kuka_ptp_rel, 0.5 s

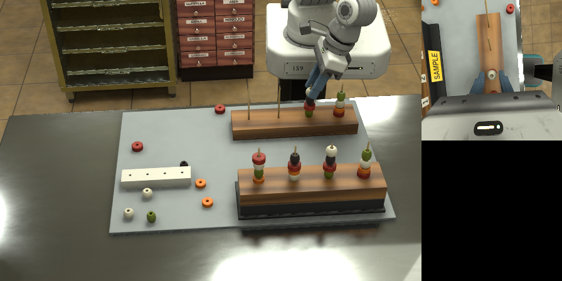R joints -10 10 134 -33 42 -60, 416 -25 1026, 4 -37 -93, -100 -10 0, 32. Torso joints 554. Camera 1651 -162 1930, -75 -7 -65, -6 100 -4

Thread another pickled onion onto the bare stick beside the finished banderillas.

PTP_REL {A1 7.93, A2 -0.53, A3 -7.58, A4 2.61, A5 4.19, A6 -12.23}
